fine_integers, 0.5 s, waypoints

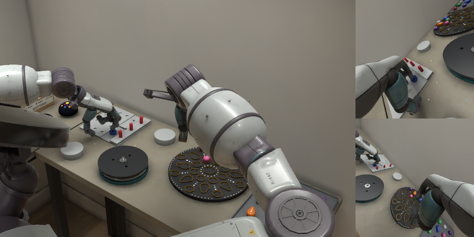R 679 97 236, 0 -1 -100, 78 62 -1, 13, tips 24 35 133, 26 82 135, 9 54 93. L 619 525 33, 1 0 -100, -99 13 -1, 37, tips 22 -18 143, 22 -98 146, 9 -54 93. Camera 20 -719 962, 51 67 -54, 80 -60 2
67937,9661,23567,13653,28266,-169,1276,2443,3473,13335,2586,8160,13535,889,5418,9307,61936,52486,3265,-20690,23599,-86,3743,2212,-1818,14332,2227,-9759,14551,868,-5443,9280

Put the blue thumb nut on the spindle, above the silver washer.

67923,9678,23572,13677,28241,-181,1285,2520,3477,13337,2560,8026,13547,876,5399,9348,64433,52723,4058,-20596,23713,-217,2435,2380,-2595,13592,2412,-9392,13760,870,-5445,9293
